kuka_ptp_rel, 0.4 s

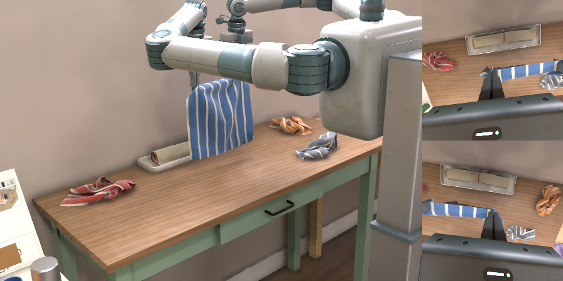R joints 109 20 -105 81 105 -82 59, 698 -87 1194, 8 0 -100, -1 -100 -1, 2. L joints 93 22 -78 82 86 -100 58, 700 108 1194, 8 0 -100, -1 -100 0, 3. Torso joints 838. Base. Camera -717 1181 1622, 73 -59 -34, -64 -77 -4

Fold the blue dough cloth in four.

R: GRIP(2.1)
L: GRIP(2.6)
